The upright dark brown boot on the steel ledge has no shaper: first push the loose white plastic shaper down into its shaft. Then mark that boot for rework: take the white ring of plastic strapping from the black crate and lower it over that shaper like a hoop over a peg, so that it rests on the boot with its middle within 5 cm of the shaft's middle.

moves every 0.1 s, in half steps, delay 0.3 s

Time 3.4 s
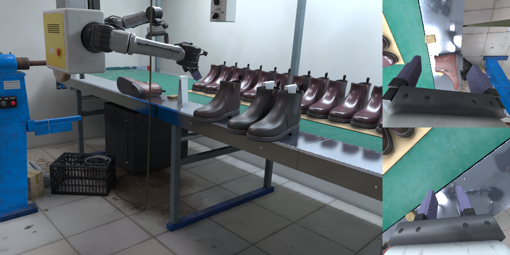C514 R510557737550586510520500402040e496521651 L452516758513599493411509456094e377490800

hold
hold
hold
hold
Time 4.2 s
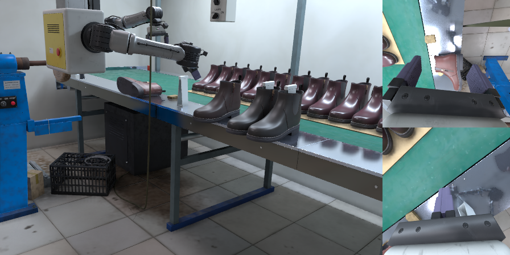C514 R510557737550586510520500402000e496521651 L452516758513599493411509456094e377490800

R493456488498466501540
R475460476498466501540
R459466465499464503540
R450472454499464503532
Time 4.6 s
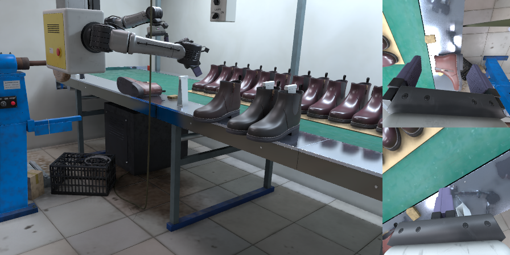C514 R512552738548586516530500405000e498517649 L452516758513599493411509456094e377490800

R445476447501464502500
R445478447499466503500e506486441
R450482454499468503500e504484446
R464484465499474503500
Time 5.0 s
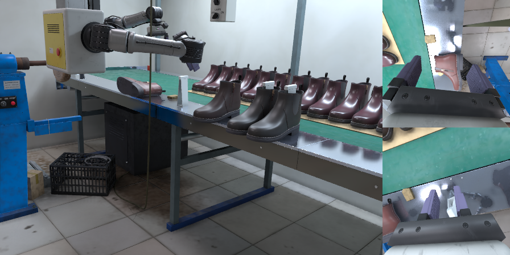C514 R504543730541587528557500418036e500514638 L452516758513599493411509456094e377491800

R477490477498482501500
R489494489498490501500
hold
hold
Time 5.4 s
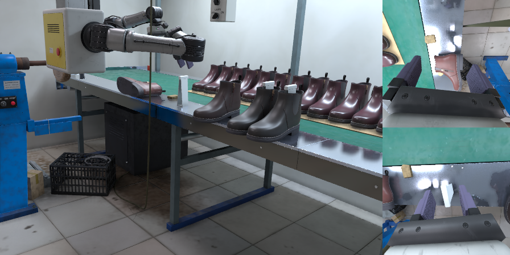C514 R493539721532587537575500433050e501511626 L452516758513599493411509456094e377490800

hold
R508502518502502499490
R514508533502506499500
R513534531
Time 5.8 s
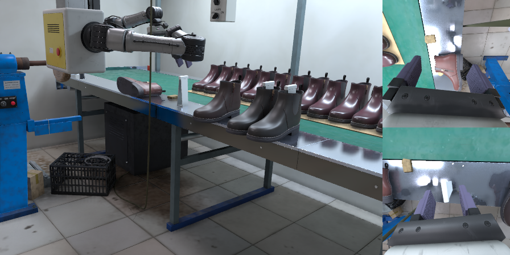C514 R492538719530588537578500437050e501511625 L452516758513599493411509456094e377490800

R508558518
R502562506
R500550500
R500538500
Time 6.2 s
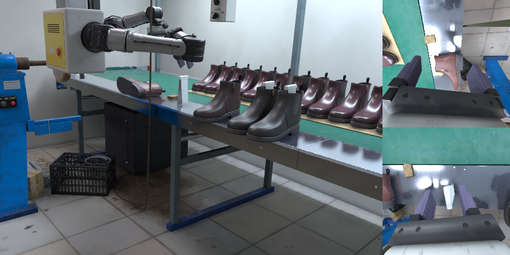C514 R494541724531587537576500435050e501513629 L452516758513599494411509456094e377490800

R501532502
R500520500
hold
hold
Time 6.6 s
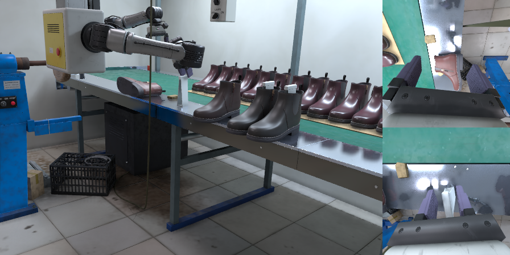C514 R495552725532587537576500435040e500519629 L452516758513599493411509456094e377490800

R502500499500500500460
hold
hold
hold
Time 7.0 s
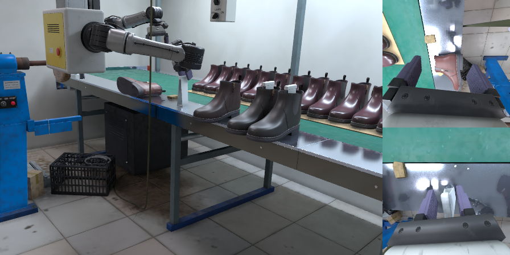C514 R495555725532587537576500435040e500520629 L452516758513599493411509456094e377490800

hold
hold
hold
hold
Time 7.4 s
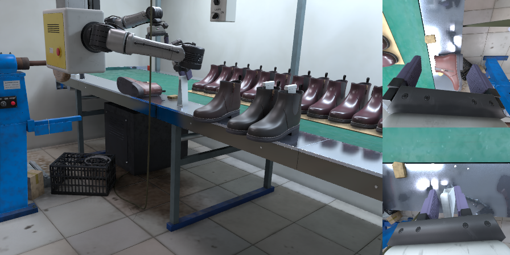C514 R495555725532587537576500435029e500520629 L452516758513599493411509456094e377490800

hold
hold
R505474491500502500500
R510448478
R522432460500504500500
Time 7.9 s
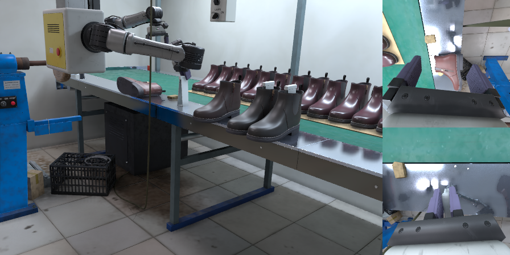C514 R495555725532587537576500435016e500520629 L452516758513599493411509456094e377490800

R531428446500506500500e503456451
R541426437500506500500
R545430436500506500500
R548436434498506501500
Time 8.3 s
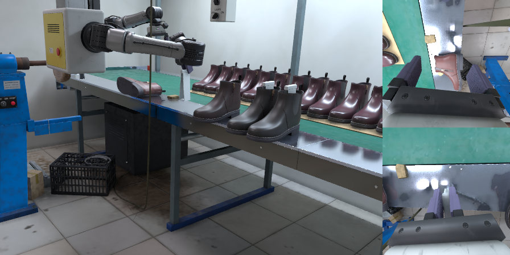C514 R498544719533587537574500433016e500516624 L452516758513599493411509456094e377490800

R551440435498508501500
R557442435500508500500
R559446434500506500500
R563450434500506500500
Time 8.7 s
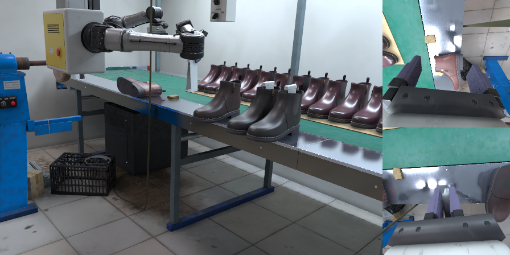C514 R508529705534587535571500430015e500508611 L452516758513599493411509456094e377491800

R566452435499508498500
R569456436499508498500e486480461 Le500498500
R571462437500506500500
R576466438500506500500
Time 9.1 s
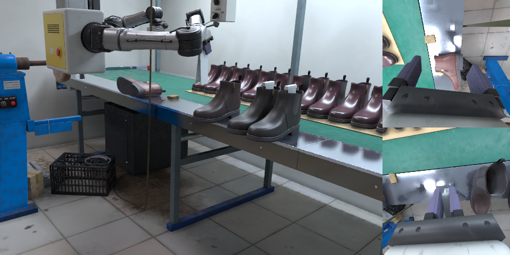C514 R521518690536587533567500426015e497504599 L452516758513599493411509456094e377491800

R578470439500506500500
R579478441500506500500
R574486445499506498500
R558492458499504498500
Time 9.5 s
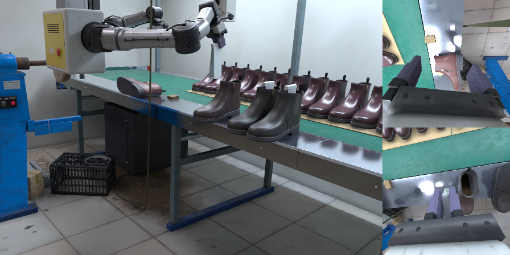C514 R537509677537587531564500423015e494500592 L452516758513599493411509456094e377490800

R541498470
R522500484500502500500
hold
R501500502
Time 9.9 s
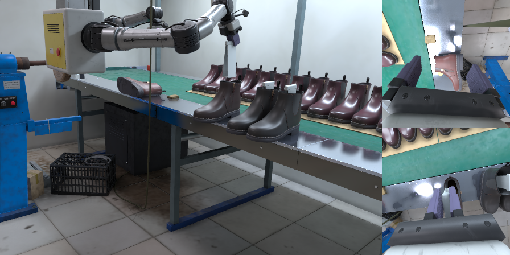C514 R551507666538587530561500421015e493500590 L452516758513599493411509456094e377490800

hold
hold
hold
R497526503
R495552504
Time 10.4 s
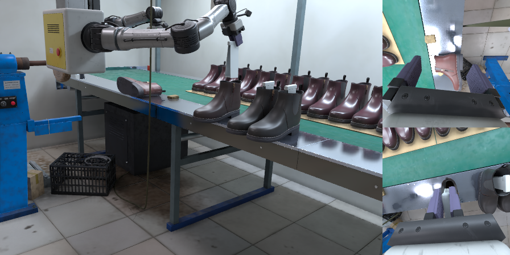C514 R553507665538587530561500421015e493500590 L452516758513599493411509456094e377490800

R496572502
R498578501
R500582500e491516480
R500584500
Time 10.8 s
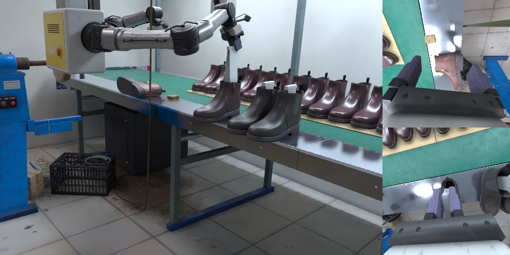C514 R552514666539587530561500421015e493502588 L452516758513599493411509456094e377490800

R499582498
R500576500
R500558500
R500540500
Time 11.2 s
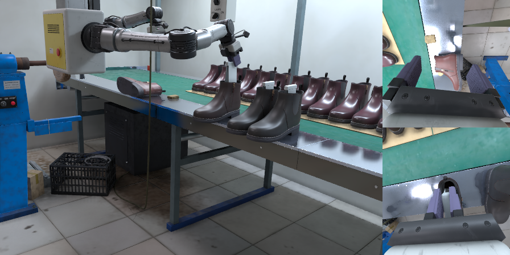C514 R552530665539587530561500421015e491506585 L452516758513599493411509456094e377490800

R502530499
R502522499
R500512500
hold
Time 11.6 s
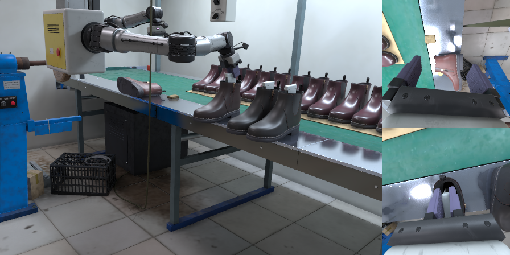C514 R552544666538587530561500421015e490510584 L452516758513599493411509456094e377490800

hold
R498502501499498498521
hold
R499502498500500500500
hold
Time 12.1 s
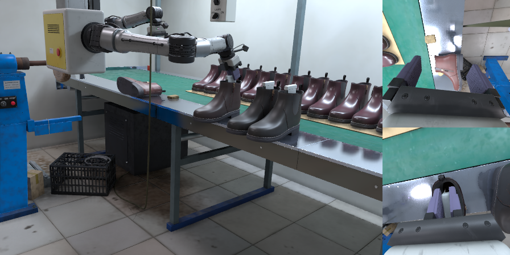C514 R553546666538587530561500421015e490510583 L452516758513599493411509456094e377490800

hold
hold
R501500502
hold
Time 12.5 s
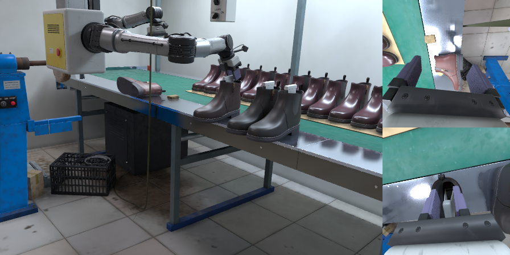C514 R552546665539587530561500421034e490511583 L452516758513599493411509456094e377490800

R500500500
hold
hold
R497468499 L485512521496504502460
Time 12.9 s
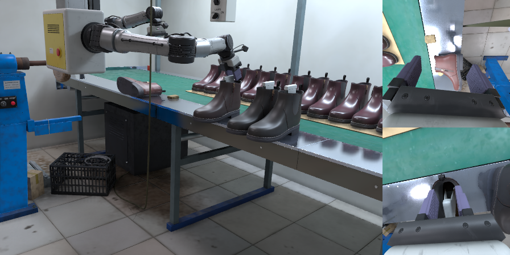C514 R552546666539587530561500421036e490511583 L452516758513599493411509456094e377490800

R494434496503502501500 L467526544490508502460
R486410493 L447540555484514504460
R479400491503502503500 L433550548481518506500
R474394489505502502500 L424560521477522507500
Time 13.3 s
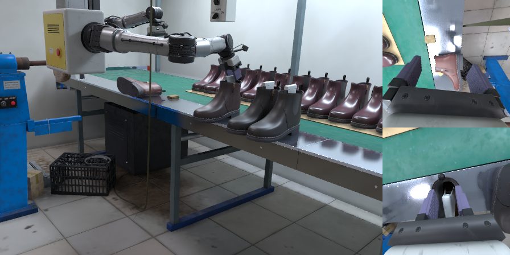C514 R552544665539587530561500421036e490510583 L451517759513599492410508457094e376491801

R471396488505504502500 L422566494475522508460
R469396487507504501500 L427568466477520507463
R468396485508504503500e496468495 L434566445479518507500
R466398486508504503500 L442566433481516506500
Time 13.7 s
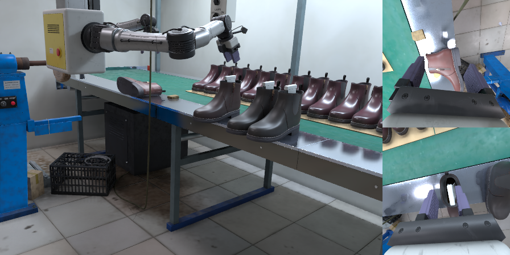C514 R548522664538587532560503420036e490505582 L438528768507597477405500469078e360502808

R466406486507504501500 L449566430483512505500
R472426490505502502500 L455568428483510505500e486542497
R480448493503502503500 L458568426484508504500
R490474498 L463572429486506504500
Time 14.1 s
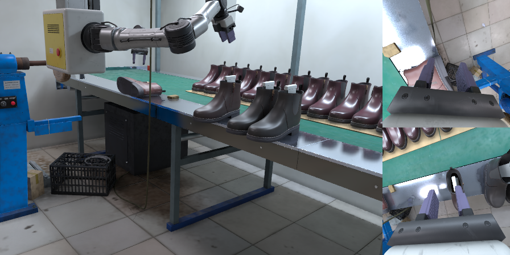C514 R541500660538585536557509418036e489499581 L423542758499592462402491483042e350513810

R497492499 L466574430488504503500
L468576433488502503500
R500500500502500499500 L469580437487500501500
L473584440489496500500
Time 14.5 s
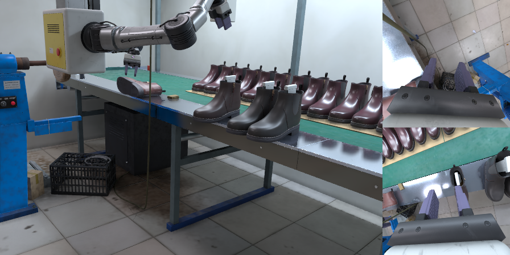C514 R536488659537585537556511418036e489495581 L414558742493587452401487490041e348523809

L472588444490494502500
L475590450492494501500e489554479
L478592457492492501500e484552478
L478596464494488500500e479554476
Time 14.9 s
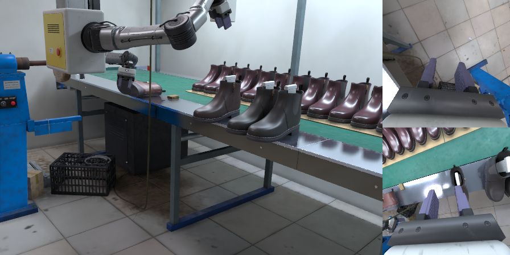C514 R536488659538585538556512418036e489495581 L407575728492583444402485491041e347536805

L478600468494486500500
L479602476496484500500
L480604483496482500500
L481602491497480499500
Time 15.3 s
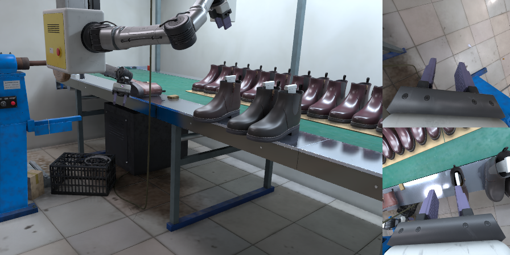C514 R536488659538585538556512418036e489495581 L402596718495579439402483486041e344548800

L481604497498478501500
L480604504498476501500
L480602510499474498500
L479602517500472500500e468528475
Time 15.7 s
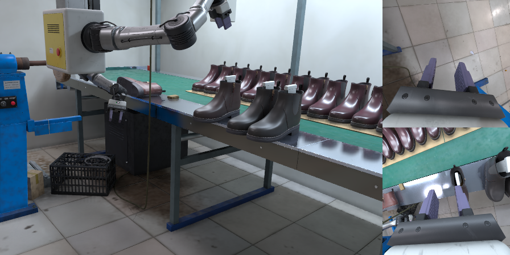C514 R536488659538585538556512418036e489495581 L398618714503577436405482474041e336559794

L478602525500470500500e472526475
L478600531502468499500
L476598536504466500500
L473594539504464500500
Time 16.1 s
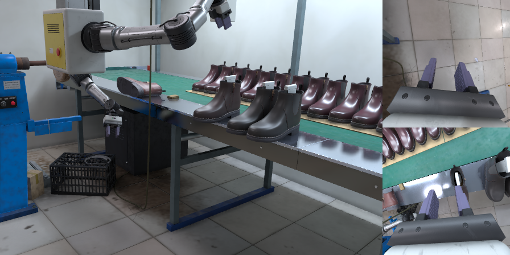C514 R536488659538585538556512418036e489495581 L393641716515576437412481457041e329566788

L473588544504464500500
L472580547504462500500
L474574546504462500500
L470568547504464500500
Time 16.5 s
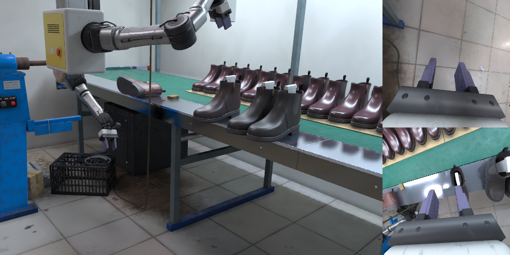C514 R536488659538585538556512418036e489496581 L388662723530577444425482436041e322572782

L471562549506464500500
L466558549506462500500
L464552548506462500500
L461546547505464502500
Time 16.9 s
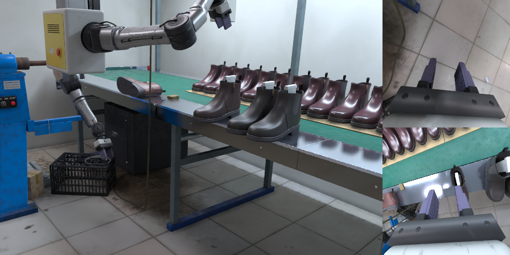C514 R536488659538585538556512418036e489496581 L382678733543579456446484417041e317577775

L464540548505464502500
L464534548506464500500
L460530545506462500500
L456524540507462501500
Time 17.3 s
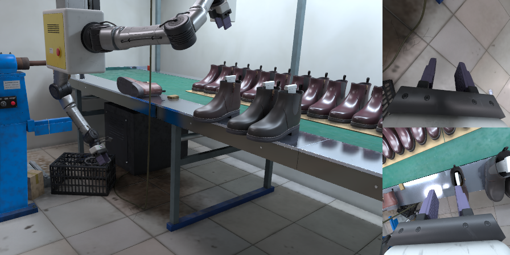C514 R536488659538585538556512418036e489496581 L374690744553580473471487405041e307583761

L457520542507464501500
L457514542506464500500
L454510541506462500500
L450506536507462501500
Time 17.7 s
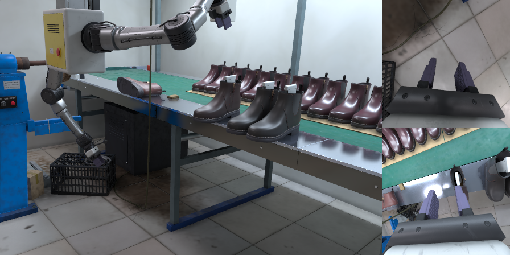C514 R536488659538585538556512418036e489496581 L365697754557582492498491400041e301587747

L449502534505464502500
L451496534505464502500
L454492530506466500500
L461492521506474500500
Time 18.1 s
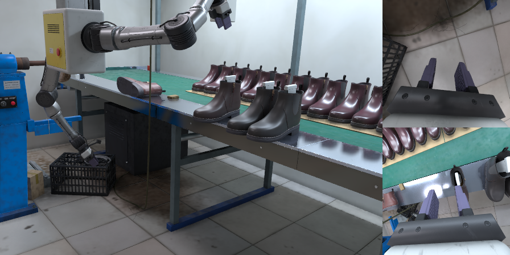C514 R536488659538585538556512418036e489496581 L355699762556582511526496403041e297589736

L470494512504482500500
L486496508503490501500
L498498505500496500500
hold
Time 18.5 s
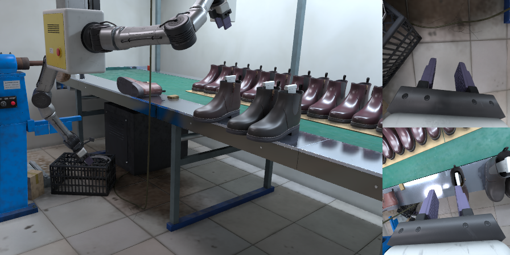C514 R536488659538585538556512418036e489496581 L345698768551582527548499412041e294589728

hold
hold
R500508500e500506500 L500508500e502508499
R500520500e500518500 L500520500e502520499
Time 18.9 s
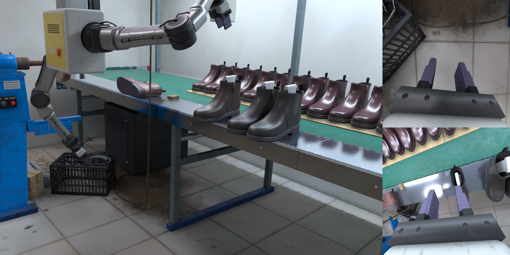C514 R536488659538585538556512418036e489496581 L343697770550581530552500415041e293588727

R500532500e500532500 L502532499e500534500
R500544500e500542500 L500544500e505544496
R500554500e498548496 L500554500e517552493
R500550500e499544498 L499550498e511548495
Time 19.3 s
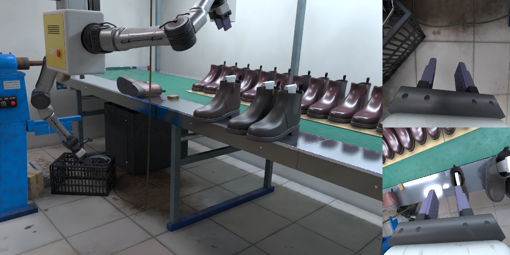C514 R536490659538585538556512418036e489497581 L343700770550581530552500414041e293590726

R502542499e500540500 L502542499e502542499
R500542500e500542500 L498542501e502542499
R500540500e500542500 L498540501e498540501
R499542498e500540500 L499542498e500540500
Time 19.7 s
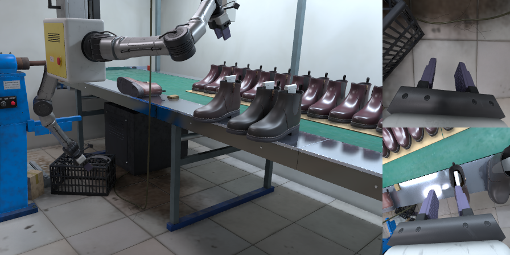C514 R536501659538585538556512418036e489507581 L343710769550581530552500414041e296601725

R499542498e500540500 L500542500e500540500
R500540500e501540502 L500538500e496540502
R500538500e501540502 L500538500e498540501
R500540500e501540502 L498540501e500540500
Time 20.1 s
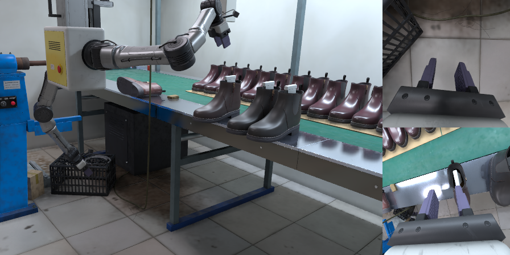C514 R536509659538585538556512418036e488516580 L343719769550581530552500414041e296609725

R500540500e500538500 L500540500e498540501
R500530500e502536504 L500532500e485534506
R500518500e503528507 L500520500e480524509
Le489508505
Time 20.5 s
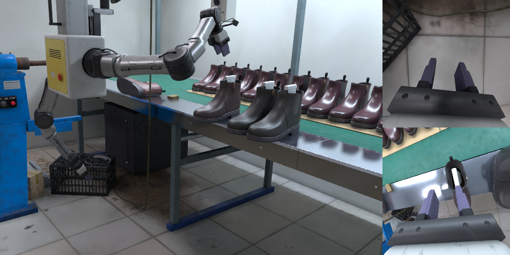C514 R536518659538585538556512418036e489525580 L343728770550581530552500414041e296618725

hold
hold
hold
hold
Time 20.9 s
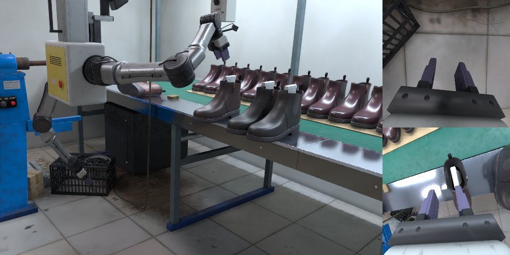C514 R536523659538585538556512418036e489530581 L343732769550582530552500414041e293623727

L496498510500490500496
L491496521500478500500
L489492531498470501500
L489490535498466501500
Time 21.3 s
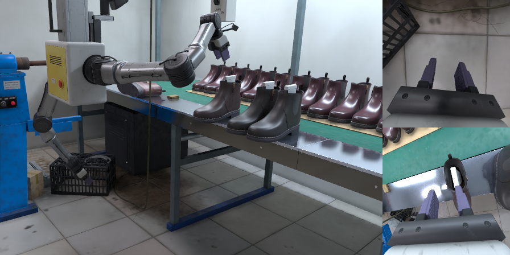C514 R536523659538585538556512418036e489530581 L343732769550581530552500414041e293623726

L486488539498464501500
L484488539498464501500
L485488541497464499500
L487486540497464499500
